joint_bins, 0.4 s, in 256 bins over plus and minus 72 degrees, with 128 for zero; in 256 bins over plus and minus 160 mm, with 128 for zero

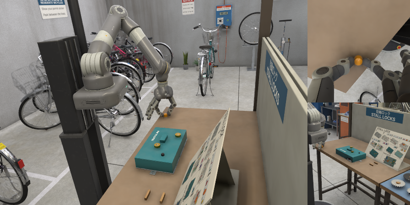R joints -87 55 -55 136 72 50 114, 349 205 26, 0 0 -100, -95 -30 0, 18, tips 0 -23 176, 30 106 171, 0 18 178, -30 106 171. Torso joints 851. Base. Camera 490 -1008 599, -15 91 -38, 99 12 -10

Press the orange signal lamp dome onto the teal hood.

129 127 126 128 125 129 128 5 128 128 128 128 128 128 128 128 128 128 128 128 128 128 128 128
